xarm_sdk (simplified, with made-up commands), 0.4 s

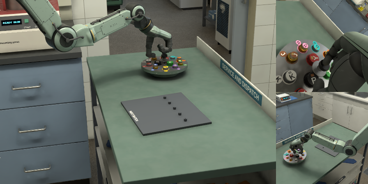R 718 209 965, 4 1 -100, 97 22 4, 21, tips 23 27 129, 23 83 130, 8 52 89, -13 48 80. Base. Camera 75 -1654 1640, 25 88 -39, 96 -29 -3
arm.set_servo_cartesian([717.8, 209.1, 965.4, 177.9, -0.1, 102.8])
arm.set_gripper_position(154)
arm.move_thumb(22.7, 27.5, 129.2)
arm.move_index(23.0, 82.7, 129.7)
arm.move_middle(8.2, 52.2, 89.1)
arm.move_ring(-13.3, 48.5, 79.5)
base.move(0.0, 0.0, 0.0)

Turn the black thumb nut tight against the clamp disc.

arm.set_servo_cartesian([731.5, 204.9, 961.2, 178.3, -0.1, 102.8])
arm.set_gripper_position(173)
arm.move_thumb(22.8, 27.4, 129.2)
arm.move_index(21.8, 87.7, 131.8)
arm.move_middle(8.2, 52.3, 89.2)
arm.move_ring(-13.3, 48.0, 79.3)
